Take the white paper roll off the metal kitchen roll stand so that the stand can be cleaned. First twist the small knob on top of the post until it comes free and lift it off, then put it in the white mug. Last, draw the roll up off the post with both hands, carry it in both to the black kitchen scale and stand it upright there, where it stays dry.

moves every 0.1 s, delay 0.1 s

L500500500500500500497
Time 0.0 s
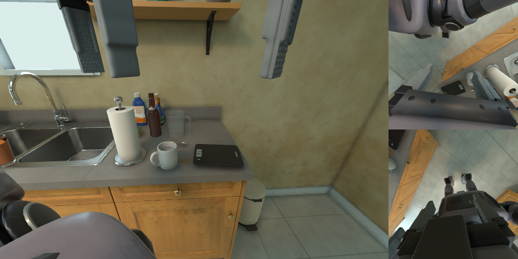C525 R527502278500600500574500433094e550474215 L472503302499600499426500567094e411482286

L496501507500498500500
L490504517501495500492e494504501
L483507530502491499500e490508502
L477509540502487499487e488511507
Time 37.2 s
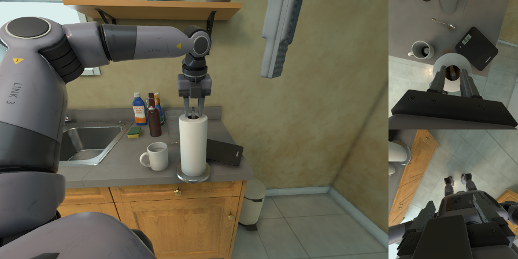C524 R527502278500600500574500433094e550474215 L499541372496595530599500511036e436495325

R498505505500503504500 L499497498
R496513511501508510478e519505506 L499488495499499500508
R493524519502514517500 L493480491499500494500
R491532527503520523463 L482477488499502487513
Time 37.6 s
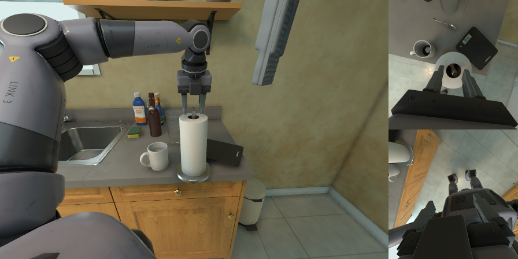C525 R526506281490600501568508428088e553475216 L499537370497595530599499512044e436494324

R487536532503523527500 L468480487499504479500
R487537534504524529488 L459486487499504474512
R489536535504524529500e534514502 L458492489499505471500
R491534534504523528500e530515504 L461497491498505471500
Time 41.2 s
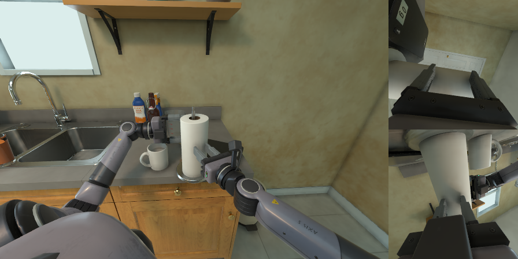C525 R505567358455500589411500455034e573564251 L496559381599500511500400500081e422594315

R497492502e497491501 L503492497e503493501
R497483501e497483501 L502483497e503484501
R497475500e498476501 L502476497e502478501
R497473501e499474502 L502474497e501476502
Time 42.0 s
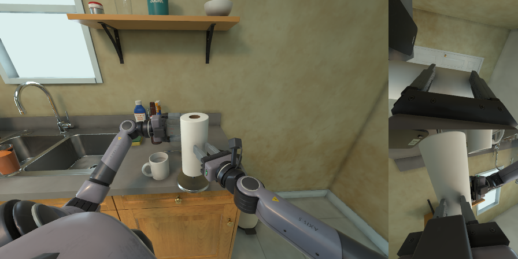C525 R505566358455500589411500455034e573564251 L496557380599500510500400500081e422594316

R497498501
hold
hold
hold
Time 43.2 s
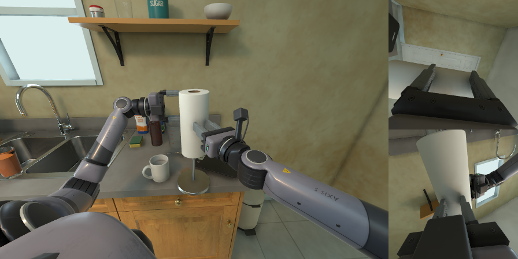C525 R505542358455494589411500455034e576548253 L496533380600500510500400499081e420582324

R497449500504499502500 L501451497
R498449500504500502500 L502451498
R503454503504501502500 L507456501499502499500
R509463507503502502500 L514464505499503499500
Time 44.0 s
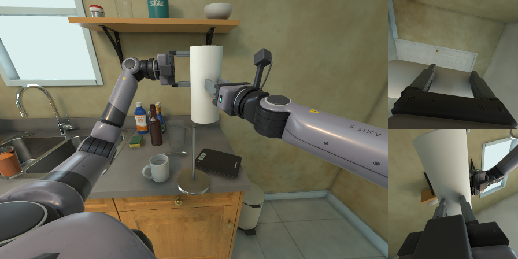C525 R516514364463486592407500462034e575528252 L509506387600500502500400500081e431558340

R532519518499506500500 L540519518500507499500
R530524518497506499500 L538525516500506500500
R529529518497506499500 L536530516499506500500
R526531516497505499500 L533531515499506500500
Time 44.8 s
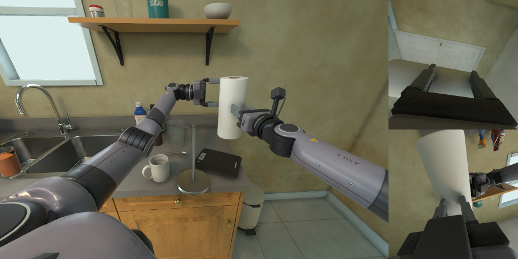C525 R540539377478496597403500478034e574541254 L536531400599500486500400499081e459553343

R503543503497501499500 L506544500
R499538501498500499500 L503539499
R498529501 L501530498499501500500
R498520501 L501521498
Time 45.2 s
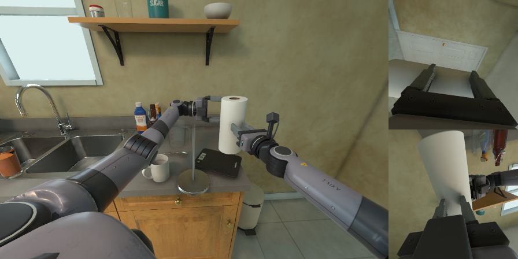C525 R542557378478500598402500478034e572553254 L538548401599500485500400499081e461559342

R498510501 L502510498
hold
R499498500
L501501497
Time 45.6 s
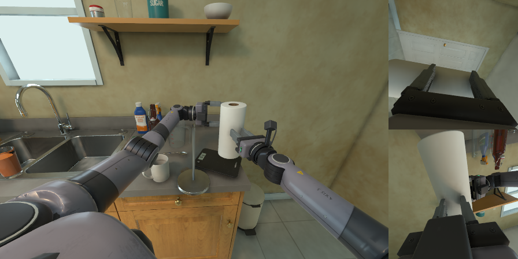C525 R541561378478500598402500478034e570558254 L538552401599500485500400500081e461560342

hold
L501500498
R498499501 L501500498
R499503501e497505501 L502504498e503505499
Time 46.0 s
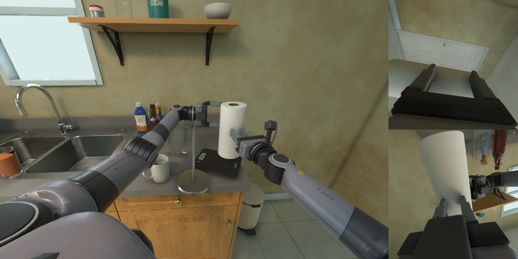C525 R542561378478500598402500478034e571558254 L538552401599500485500400500081e461561341

R498510501e498513501 L502512498e503513499
R499518501e498520501 L502520498e501520500
R498523501e497525500 L501525498e501523500
R498526501e495528500 L501528498e501524499
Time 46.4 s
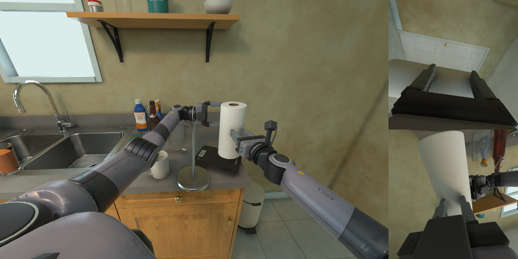C525 R542561378479500598402500479034e570557254 L538553401599500485500400500081e462559341

R498524501e496525500 L501526498e501523499
R499521501e498521501 L501522498e501522500
R498519500e499520501 L501520497e501522500
R499516500e499518501 L502517497e501520500
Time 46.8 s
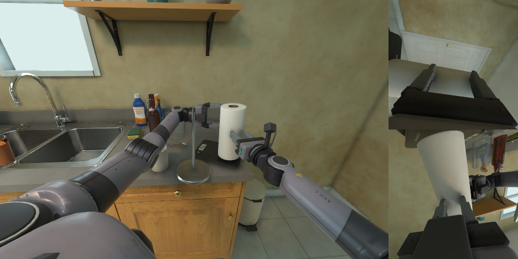C525 R541563378478500598402500478034e570559254 L538554401599500485500400500081e462560341

R499509501e500512501 L502511498e501515501
hold
hold
hold
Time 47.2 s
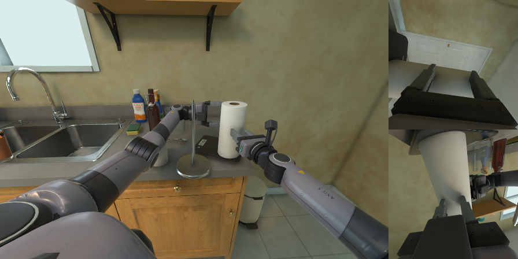C525 R542561378479500598402500479034e571558254 L538552401599500485500400500081e462561341

hold
hold
R499499496 L499501504499498500500
R500499491 L498500510499495500500
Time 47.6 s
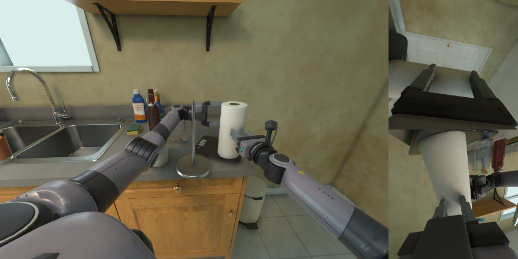C525 R541561377478500598402500478034e570558254 L538552401599500485500400500081e462561341

R503500489 L496500514500493500500
R504500488 L493498513500493500500
R505499481 L484491508
R507498472500501500508 L473481503502499502488
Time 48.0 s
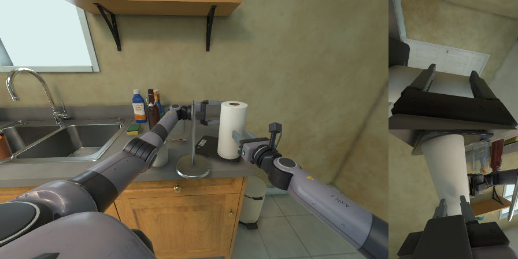C525 R542561372478500598402500478034e577558251 L536552406600500494500400500081e460561341

R513496463500502500500 L462471498509500507500
R518492456500504500523 L456466494517501513469
R524486455500507500500 L454465490524502519500
R528481457500509500540 L454466486528502524466
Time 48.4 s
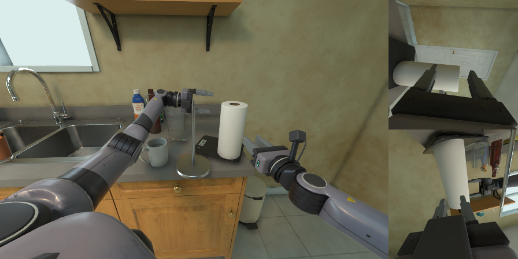C525 R549558355483500599401500483039e593556241 L519539406599515495514403482057e449558343

R531479459500510500500e529485470 L457469478530501525500
R532478460500511500514e525486470 L462472468530502524497
R530478463500510500500 L470478457528502523500
R527479467500509500506 L477483449526502522500e468495490
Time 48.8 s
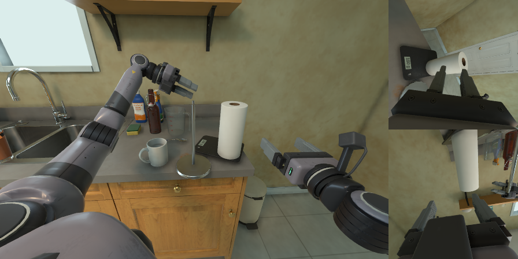C525 R562549337498500600400500498088e606550227 L501526395587548508543431443036e434548342

R521485475500507500500 L483487444524502521500e471495489
R515490483500505500500 L486490444523502519500
R508495492500503500500 L490500452522502519500
R502497498 L496510465521502519500
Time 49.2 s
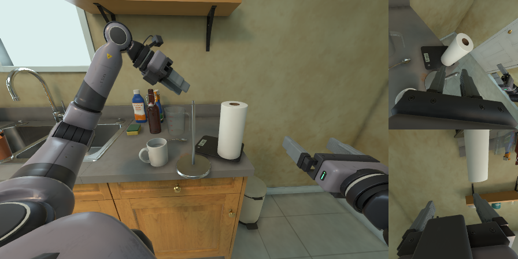C524 R570543328507500600400500507094e612545218 L493521372570566529558472423036e420545337

L502518483516502514500
L505520498510501508500
L504514503
hold
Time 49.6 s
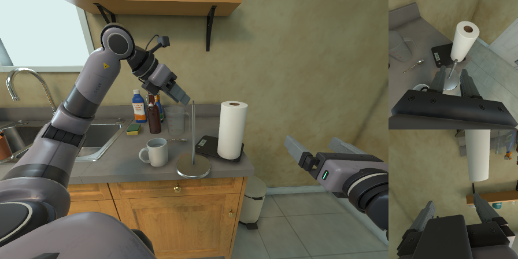C525 R570543328508500600400500508094e612544217 L493528366558570542559500419036e415545335

L501500500500501500500
hold
hold
L508506504
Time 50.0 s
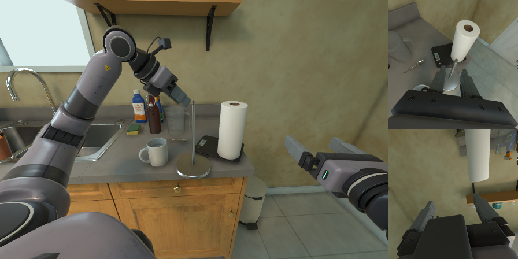C525 R570543328508500600400500508094e612544217 L494529366558570542558500419036e415545335

L515513508
R501501500 L518517510
L516516509
L513514508500499500500
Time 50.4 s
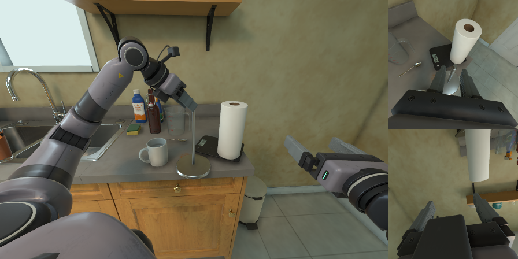C525 R570543327508500600400500508094e612544217 L500534369558570542558500419036e417547336

L510512507
L505507505
hold
L500500500
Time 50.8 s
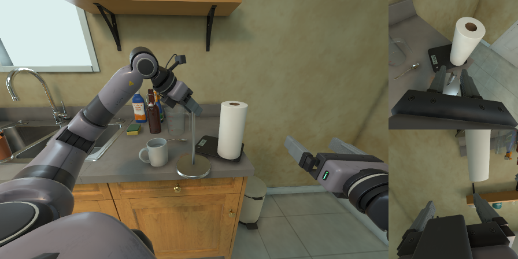C525 R570543327508500600400500508094e612544217 L503538372558570542559500419036e419549337

L500500500500500500464
hold
hold
hold
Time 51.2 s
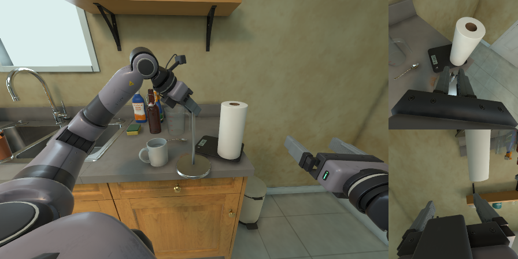C525 R570543327508500600400500508094e612544217 L503538372558569542559500419012e419549337

L500500500
L500492500
L500483501
L497477506
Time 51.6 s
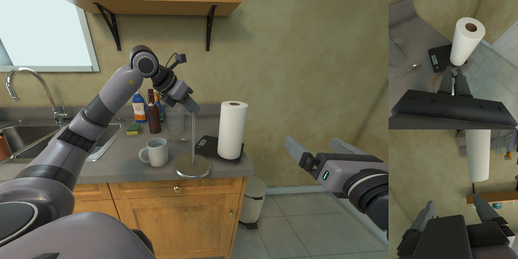C525 R570543327508500600400500508094e612544217 L503537372557571542559500419011e420548337

L494476513
L489485526
L485493536
L481497541
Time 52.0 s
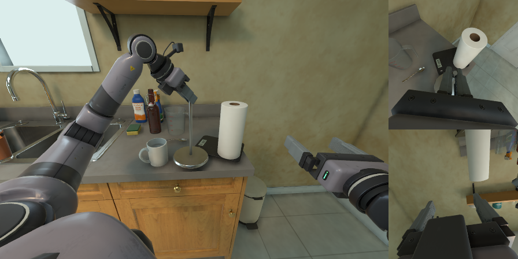C525 R570543327508500600400500508094e612544217 L500530380558570542559500419011e424546339

L478497541
L476496539
L474496538
L469497534
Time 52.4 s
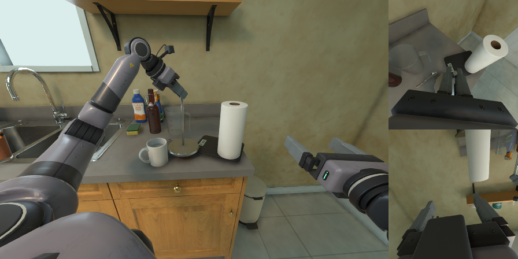C525 R570543327508500600400500508094e612544217 L491530398558570542559500419011e425545339

L464497530
L459496523
L457496516
L454496508
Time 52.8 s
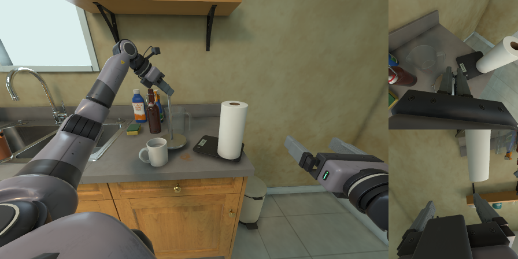C525 R570543327508500600400500508094e612544217 L475531411557570542559500419011e425542339

L453496501
L452497494
L454497488
L457497483501500499500
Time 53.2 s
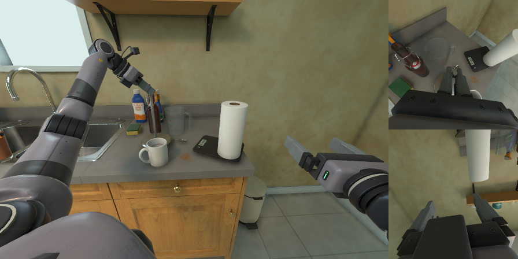C525 R570543327508500600400500508094e612544217 L455530412558570542559500419011e418540336

L460497481
L465497480
L470498479
L473497479
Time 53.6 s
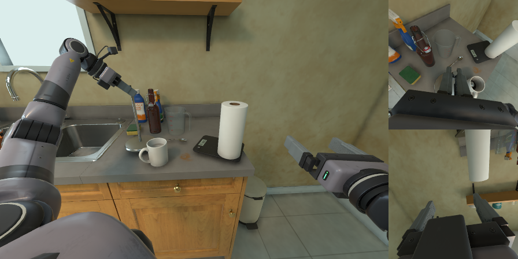C525 R570543327508500600400500508094e612544217 L438531405558570542559500419011e406540328

L475498479
L481502482
L487505487
L493509493
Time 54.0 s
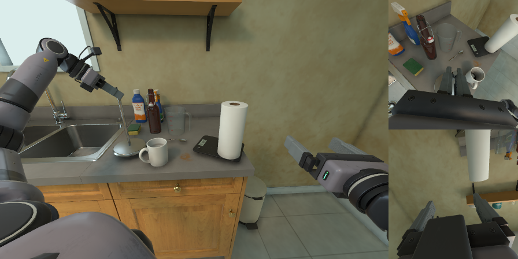C525 R570543327508500600400500508094e612544217 L429532398558569542559500419011e394537317

L497511497
L499511498500500501500
L500509498
L500505498
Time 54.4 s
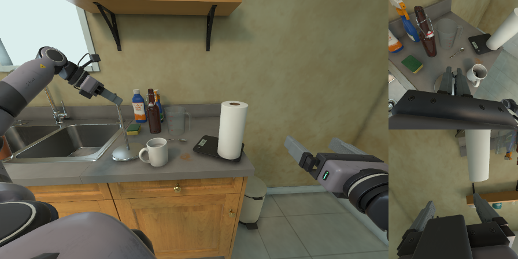C525 R570543327508500600400500508094e612544217 L428538397558569542559500419011e390535311

hold
L500501499
hold
L500498499500500500500
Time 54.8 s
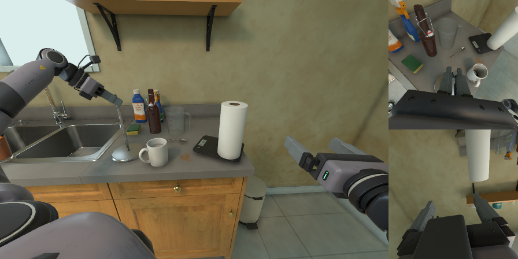C525 R570543327508500600400500508094e612544217 L427538397558569542559500419011e389534310

hold
hold
hold
L500497499
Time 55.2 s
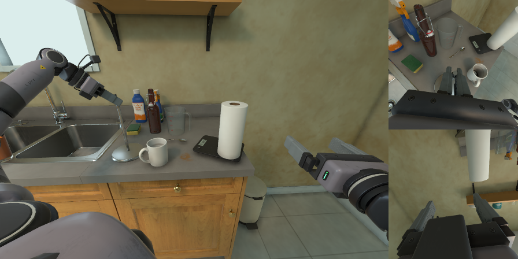C525 R570543327508500600400500508094e612544217 L428538397558569542559500419011e389534310

hold
hold
hold
L500497498500500500524
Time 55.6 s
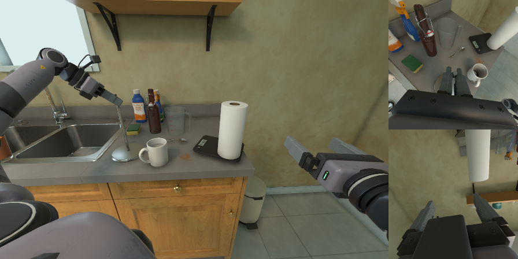C525 R570543327508500600400500508094e612544217 L428538397558570542559500419011e389535310

L500499499
hold
hold
R500500500
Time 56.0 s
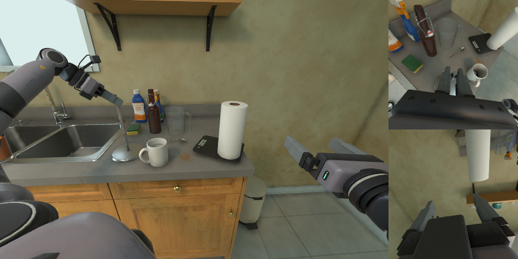C525 R570543327508500600400500508094e612544217 L428538397558569543559500419032e389535310

hold
hold
L496497497
L490491492500500500503
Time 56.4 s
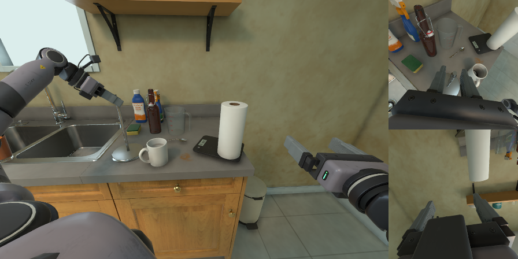C525 R570543328508500600400500508094e612544217 L427538397558570542559500419035e389535310

L484484486
L481478483500500500521
L482474478
L486473472499500500526
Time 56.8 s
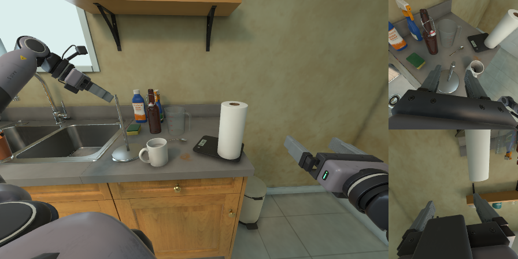C525 R570543328508500600400500508094e612544217 L420530391558569543559500419056e388533308

L489473467
L492474464500501500511e493496485
L494478468e494496486
L496484477e496496489
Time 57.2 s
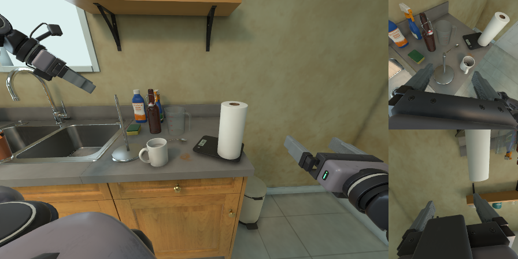C525 R570543328508500600400500508094e612544217 L415518376558569542559500419094e385531302

L498491487e498497494
Le500501500
hold
L500500500
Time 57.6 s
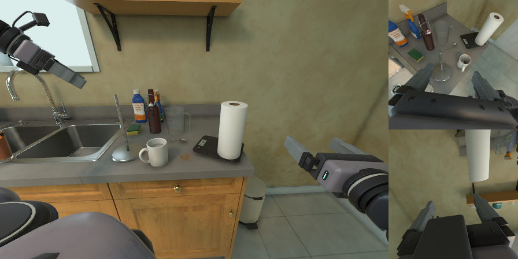C525 R570543328508500600400500508094e612544217 L415515372558570542559500419094e384530299

hold
hold
hold
hold
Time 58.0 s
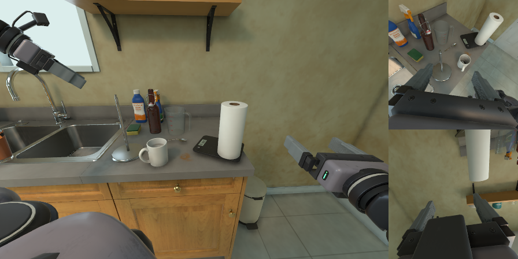C525 R570543328508500600400500508094e612544217 L414515372558570542559500419094e384530299

hold
hold
hold
hold
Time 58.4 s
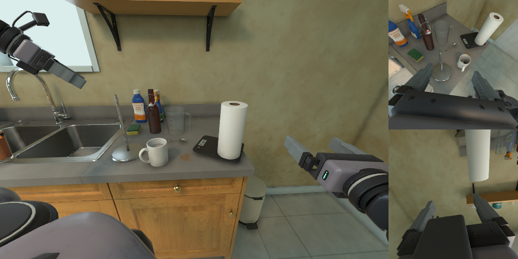C525 R570543328508500600400500508094e612544217 L414515372558570542559500419094e384530299

hold
hold
hold
hold
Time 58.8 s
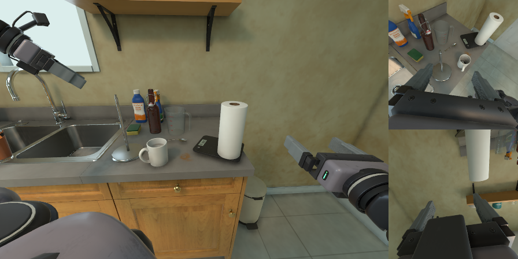C525 R570543328508500600400500508094e612544217 L414515372558570542559500419094e384530299

hold
hold
hold
hold
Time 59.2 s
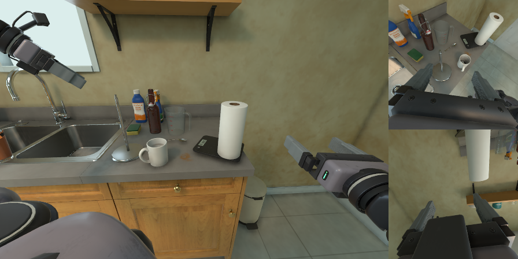C525 R570543328508500600400500508094e612544217 L414515372558570542559500419094e384530299

done
